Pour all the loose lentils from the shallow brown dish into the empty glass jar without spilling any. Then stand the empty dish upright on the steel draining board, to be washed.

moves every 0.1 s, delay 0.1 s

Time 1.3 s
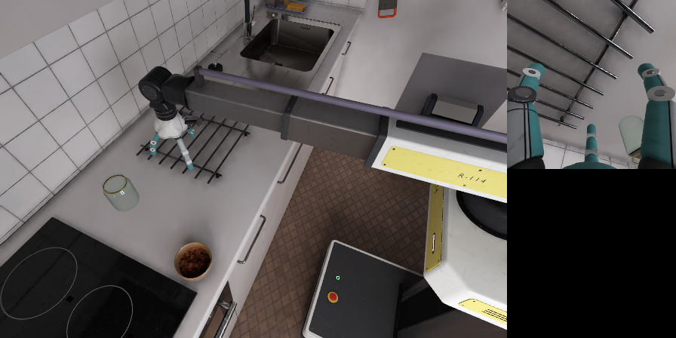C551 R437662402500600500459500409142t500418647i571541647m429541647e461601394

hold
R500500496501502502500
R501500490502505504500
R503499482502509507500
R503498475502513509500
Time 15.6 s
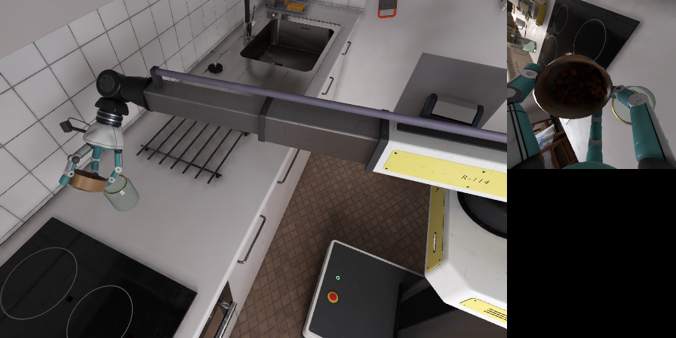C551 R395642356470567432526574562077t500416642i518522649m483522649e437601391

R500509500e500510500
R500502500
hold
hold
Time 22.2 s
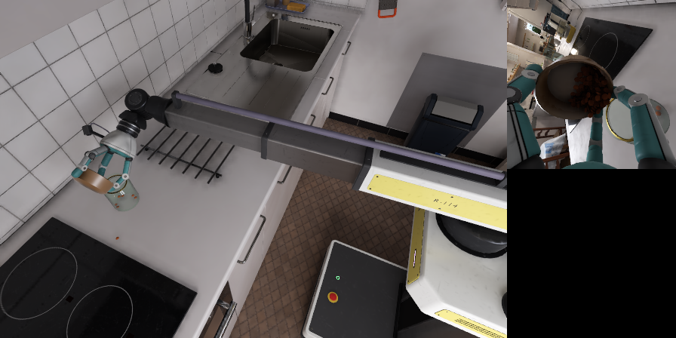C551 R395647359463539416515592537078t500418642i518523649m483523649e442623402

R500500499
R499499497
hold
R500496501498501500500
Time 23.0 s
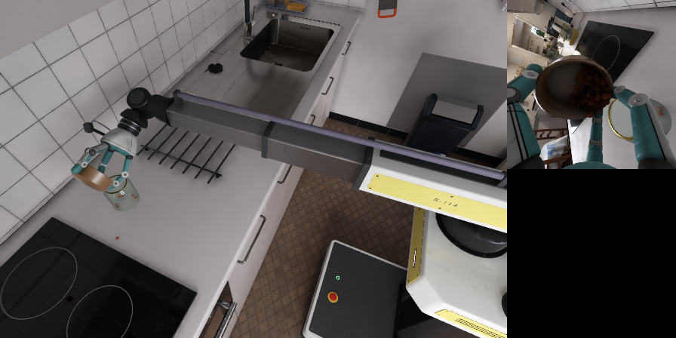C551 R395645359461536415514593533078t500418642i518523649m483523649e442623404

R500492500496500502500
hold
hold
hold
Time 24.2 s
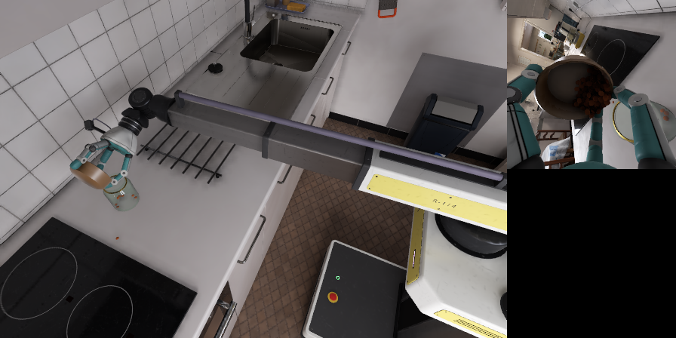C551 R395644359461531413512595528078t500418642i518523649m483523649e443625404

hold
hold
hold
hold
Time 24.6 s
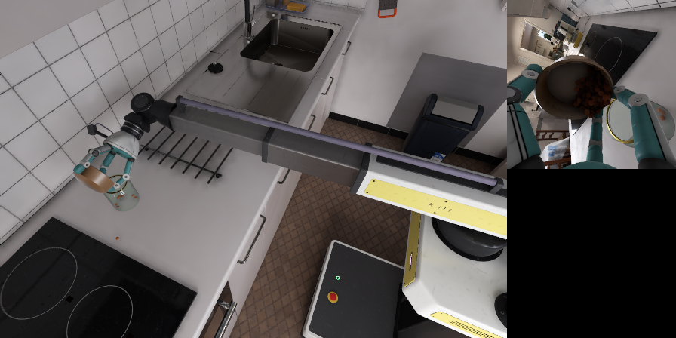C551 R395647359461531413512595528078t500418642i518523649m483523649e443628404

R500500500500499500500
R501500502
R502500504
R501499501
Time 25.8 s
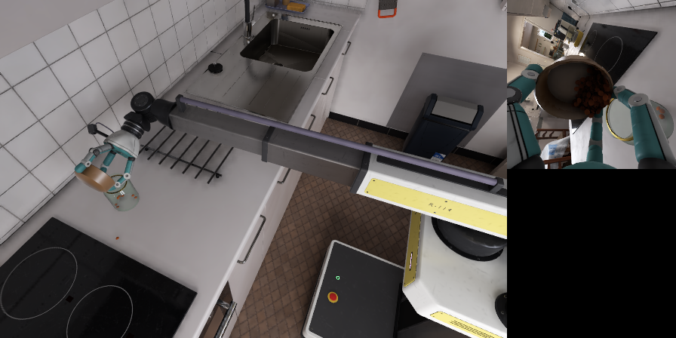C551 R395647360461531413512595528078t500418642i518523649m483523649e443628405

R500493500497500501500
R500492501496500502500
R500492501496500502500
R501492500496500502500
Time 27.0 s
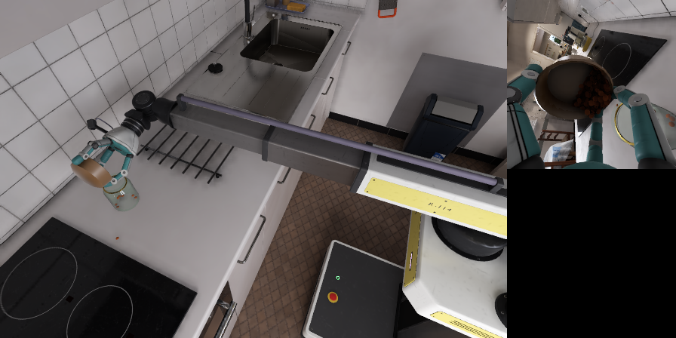C551 R395642360460522411508597521078t500418642i518523649m483523649e443628406

R501502500
R501507500e500508500
R500512500e500513501
R500513501e499514501
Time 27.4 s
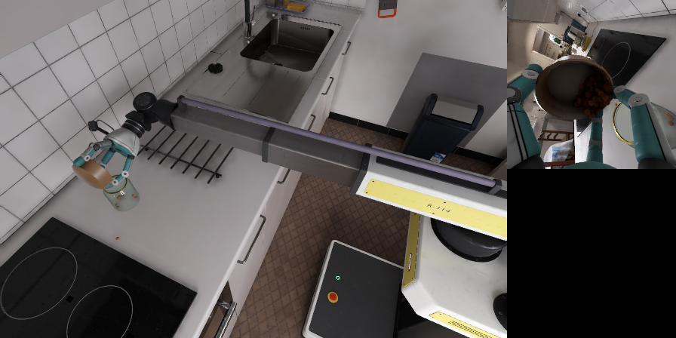C551 R395644360460522411508597521078t500418642i518523649m483523649e443629406

R500508500e500509500
hold
R500499500
hold
hold
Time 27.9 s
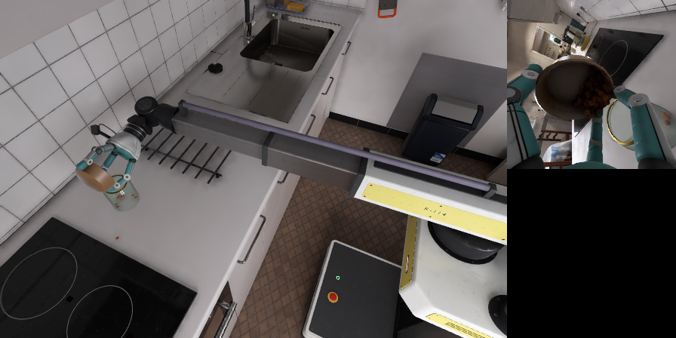C551 R395647360460522411508597521078t500418642i518523649m483523649e443633406

R500499499
hold
R501500502
R502500505
R501499501
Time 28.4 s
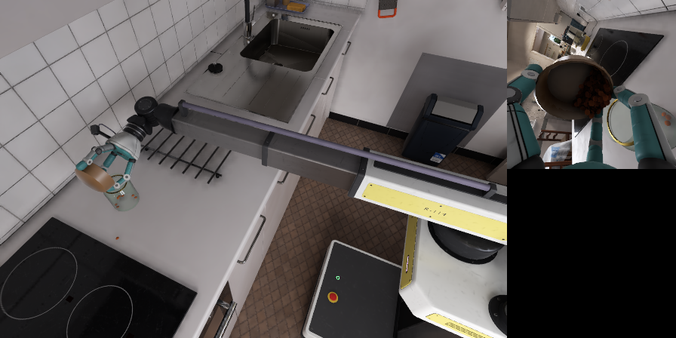C551 R395647360460522411508597521078t500418642i518523649m483523649e443633406

R499499496
R500500499
R502500504
R501499503
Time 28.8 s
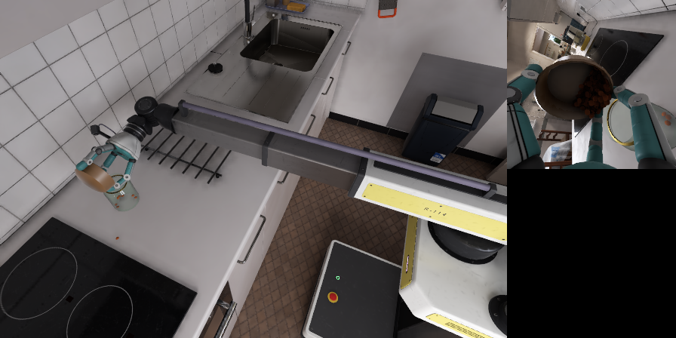C551 R395647360460522411508597521078t500418642i518523649m483523649e443633406

R499499499
R499500498
R500499499
R501496500498500500500
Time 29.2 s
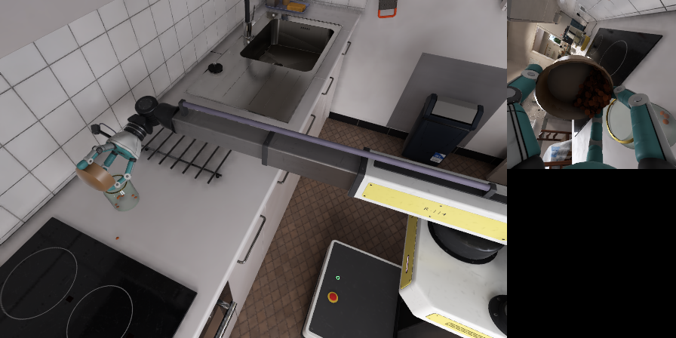C551 R395647360460522411508597521078t500418642i518523649m483523649e443633407

R501493501497500501500
R500492501497500502500
R500492500496500502500
R500492500496500501500
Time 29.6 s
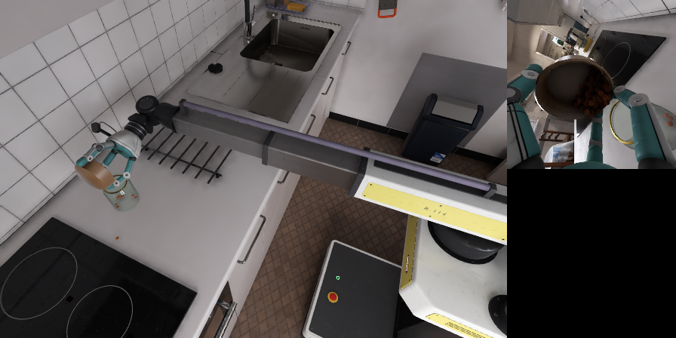C551 R396645360460519410507598517078t500418642i518523649m483523649e443633407

R500492500497500501500
R500495500498500501500
hold
hold
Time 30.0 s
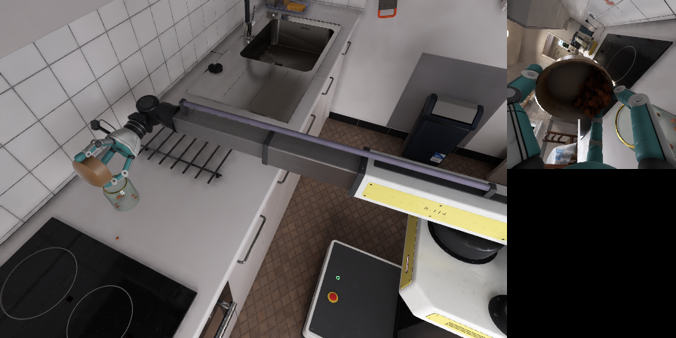C551 R395642360460514409505599513078t500418642i518523649m483523649e443633407

hold
R500504500e501505500
R500510500e501511500
R500513500e501513500
R500509500e501510500
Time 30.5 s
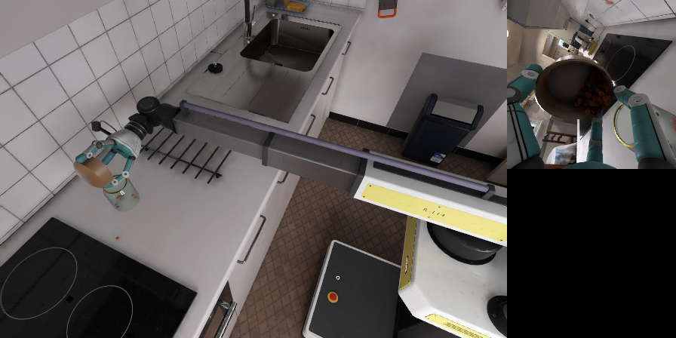C551 R395644360460514409505599513078t500418642i518523649m483523649e443635407

hold
hold
hold
hold
R500500499500501501500
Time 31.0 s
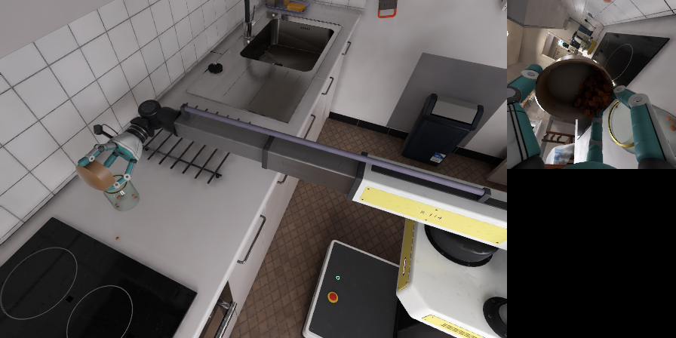C551 R395646360460514409505599513078t500418642i518523649m483523649e443637407

R501500502
R503499505
R501500502
R498500496
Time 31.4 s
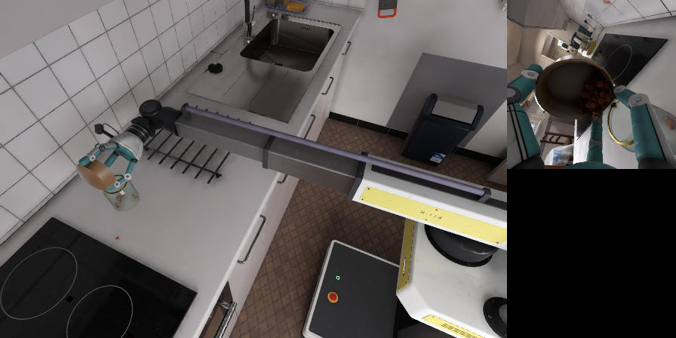C551 R396646361459514410505599513078t500418642i518523649m483523649e444637408

R499500498
R502500504
R502499503
R500500498
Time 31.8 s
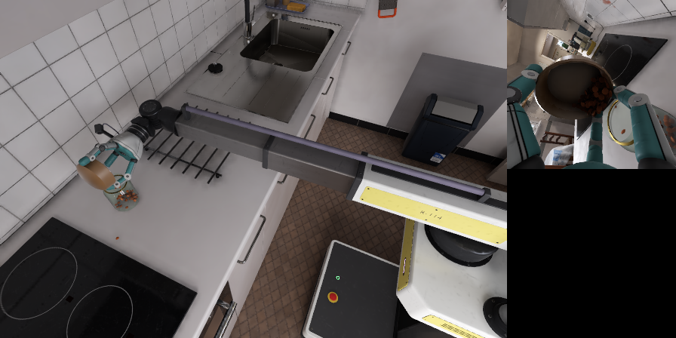C551 R396646361459514410505599513078t500418642i518523649m483523649e444637408

R499500497
hold
R500496501498500500500
R501493501497500501500
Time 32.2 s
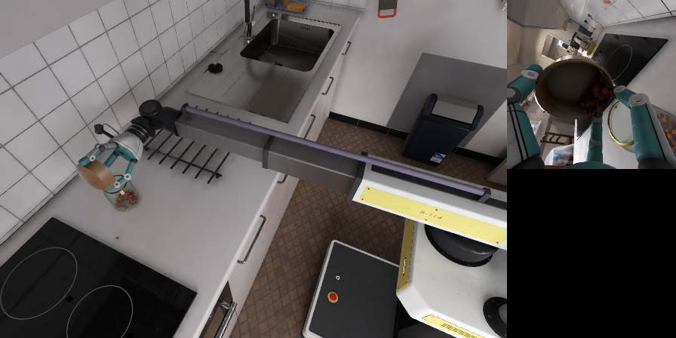C551 R396646361459514410505599513078t500418642i518523649m483523649e444637408

R501492500497500502500
R500492500496500502500
R500492500496500501500
R500492500496500501500
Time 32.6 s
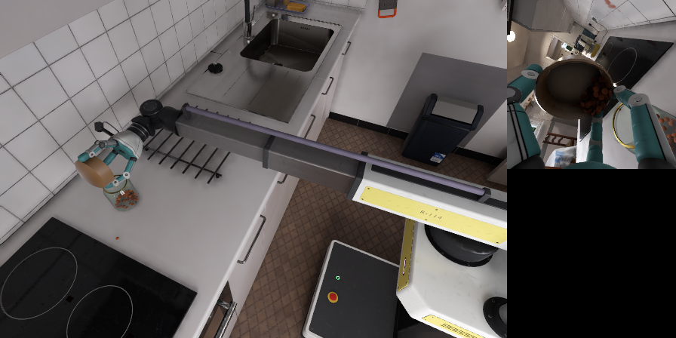C551 R396643361459509409503600508078t500418642i518523649m483523649e444637408

hold
R500498500499500501500
hold
hold
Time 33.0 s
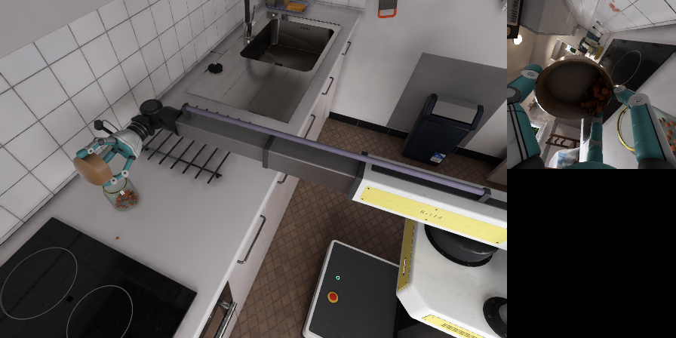C551 R396641361459505409502600505078t500418642i518523649m483523649e444637408

hold
hold
hold
R500505500e500505500
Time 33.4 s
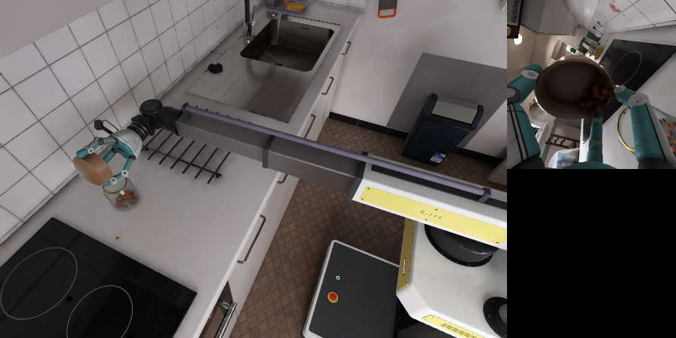C551 R396641361459505409501600505078t500418642i518523649m483523649e444637408

R500511500e500511500
R500514500e500514500
R500510500e500510500
hold
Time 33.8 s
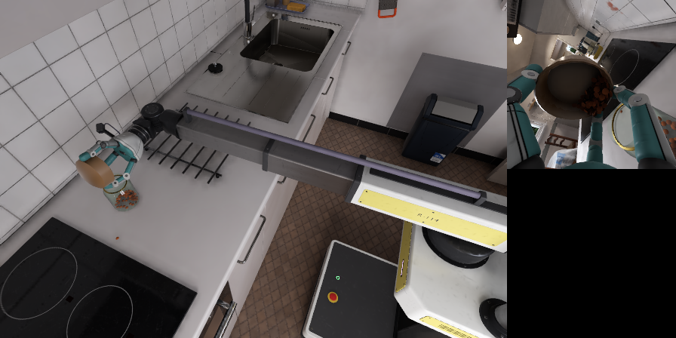C551 R396645361459505409501600505078t500418642i518523649m483523649e444641408

hold
hold
R501500500
hold
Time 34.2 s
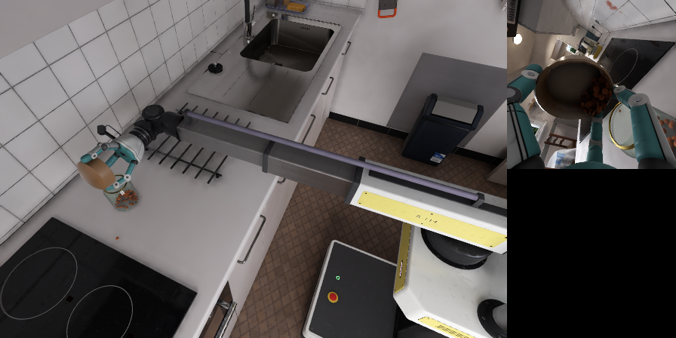C551 R395646361459505409501600505078t500418642i518523649m483523649e444643408

R500500500
R500500499
R500500500
R502500503500499500500
R502500504
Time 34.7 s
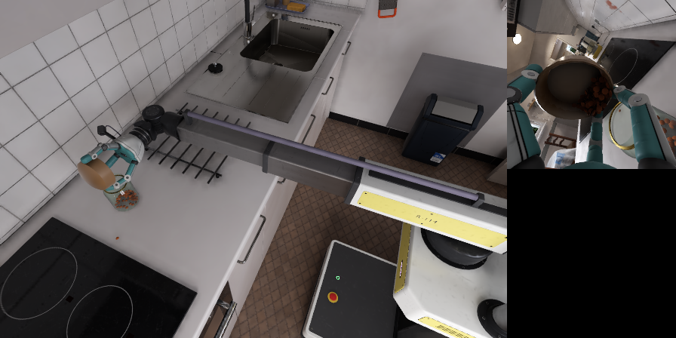C551 R396646361459505409501600505078t500418642i518523649m483523649e444643408

R500499499
R499499496
R500500501
R502500505
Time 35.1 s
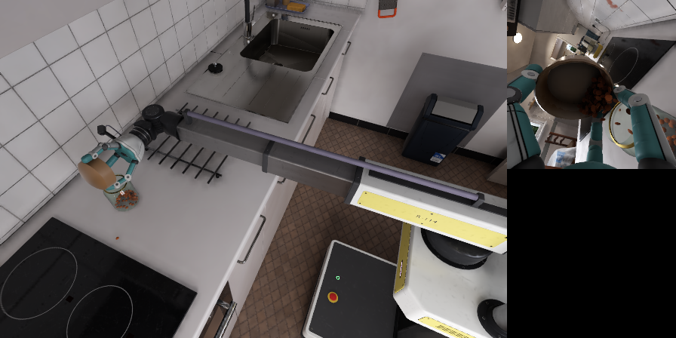C551 R396646361460505409501600505078t500418642i518523649m483523649e444643408

R501500502
R499499498
R499499498
R500498499
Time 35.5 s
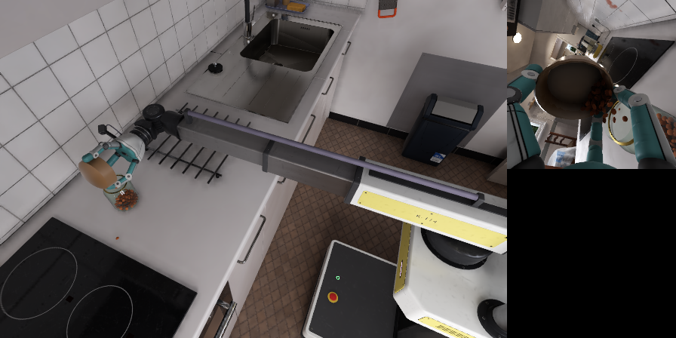C551 R396646362460505409501600505078t500418642i518523649m483523649e444643409

R501496500498500501500
R500493500497500501500
R500492500497500502500
R500492500497500502500
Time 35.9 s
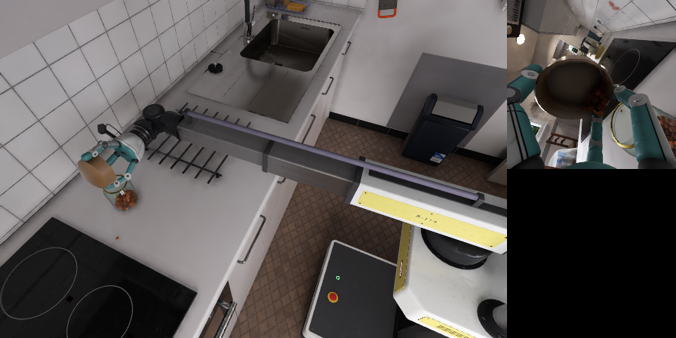C551 R396644361460503409501600503078t500418642i518523649m483523649e444643409

R500492500496500501500
R500493500497500501500
hold
hold
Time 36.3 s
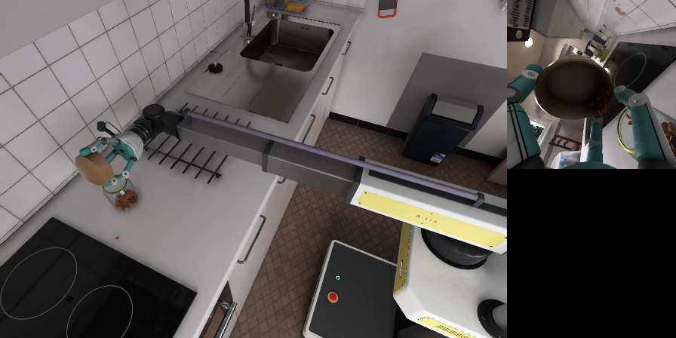C551 R396641361460497409498600498078t500418642i518523649m483523649e444643409

hold
hold
hold
hold
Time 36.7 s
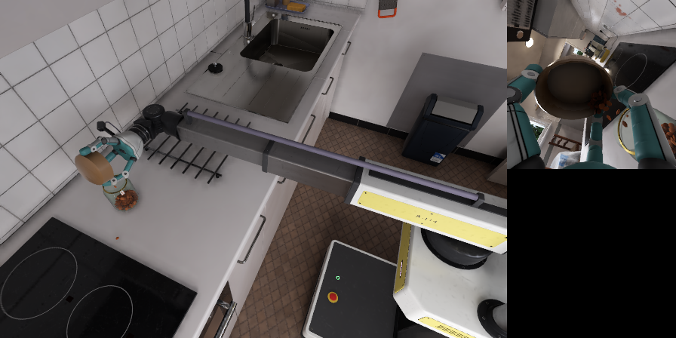C551 R396641361460497409498600498078t500418642i518523649m483523649e444643409

hold
R501502500e501503500
R501508500e501509500
R500513501e501514500
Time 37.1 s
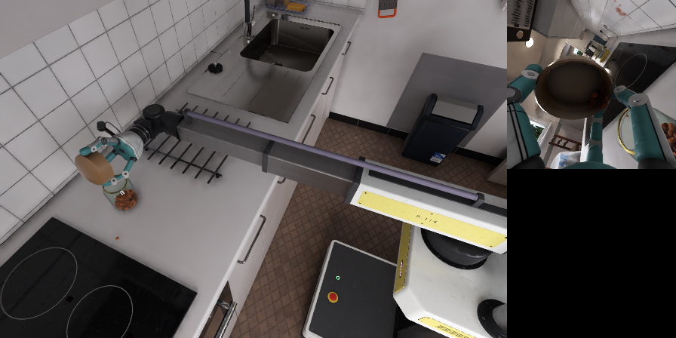C551 R396641361460497409498600498078t500418642i518523649m483523649e444643409

R499511501e500512500
R500504500e500505500
Re501501499
hold
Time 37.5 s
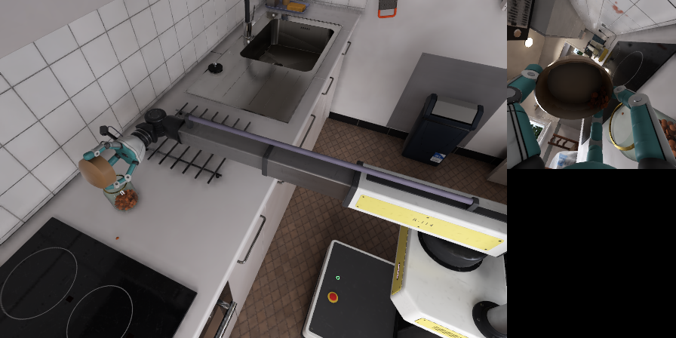C551 R396645362460497409498600498078t500418642i518523649m483523649e444647409

hold
hold
hold
R500500499
hold
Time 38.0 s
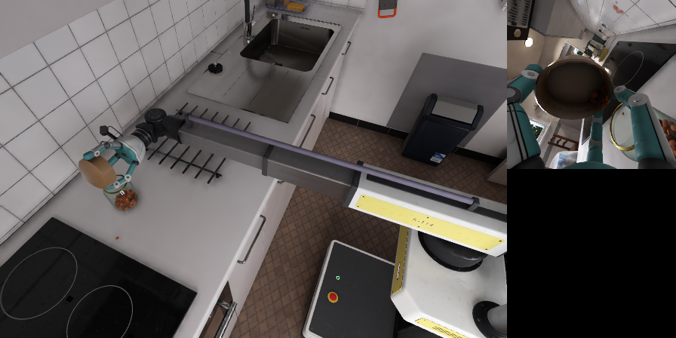C551 R396645361460497409498600498078t500418642i518523649m483523649e444647409

R500500502499501500500
R501500504
R501499501500500500500
R499499496
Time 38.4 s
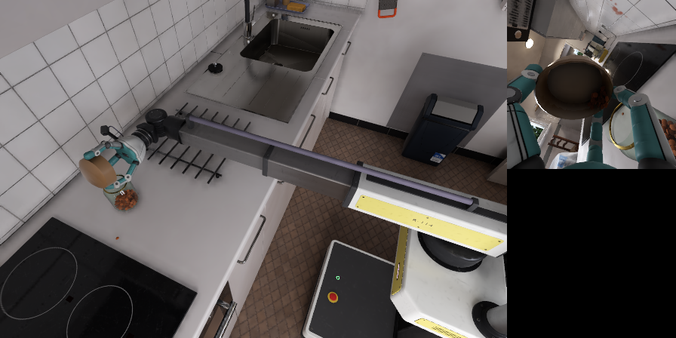C551 R396645362459496409498600497078t500418642i518523649m483523649e445647409

R500500498
R502500504
R501499504
R499500499
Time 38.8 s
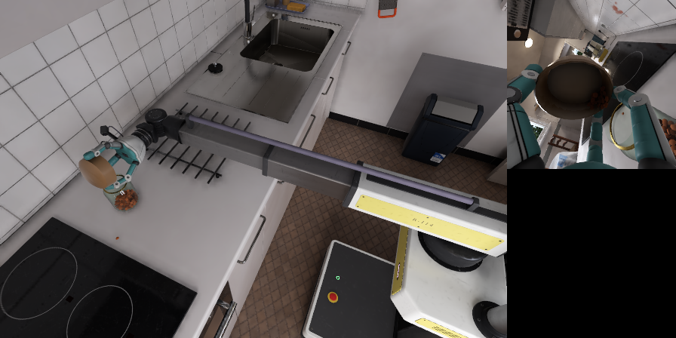C551 R396645362459497409498600497078t500418642i518523649m483523649e445647409

R499500497
R500499499
R500496500498500501500
R500492500496500502500
